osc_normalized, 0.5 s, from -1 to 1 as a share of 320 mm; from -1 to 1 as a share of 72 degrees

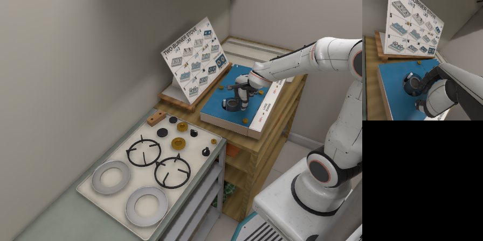R 532 -105 115, 0 -1 -100, 85 -52 1, 26, tips 21 43 177, 34 91 178, 9 90 177, -14 57 94, -31 56 84. Base. Camera -77 595 942, 60 -36 -71, -58 -81 -8

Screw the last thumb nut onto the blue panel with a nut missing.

[-0.050, 0.354, -0.037, 0.003, 0.001, -0.198, 0.61, 0.000, 0.000, 0.000, 0.000, 0.000, 0.000, 0.000, 0.000, 0.000, 0.000, 0.000, 0.000, 0.000, 0.000, 0.000, 0.000, 0.000, 0.000]
